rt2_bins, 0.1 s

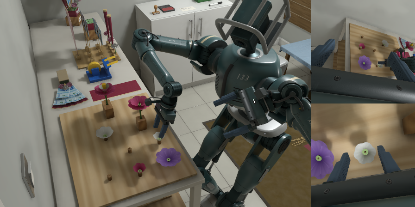R 403 -119 96, 32 -7 -94, -22 -98 -1, 57. L 378 220 386, 75 -49 -45, -41 -87 27, 110. Base. Camera 932 735 1021, -41 -68 -61, -84 55 -4

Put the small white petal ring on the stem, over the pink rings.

0 127 128 126 128 128 128 122 128 128 128 128 128 128 0 128 128 128
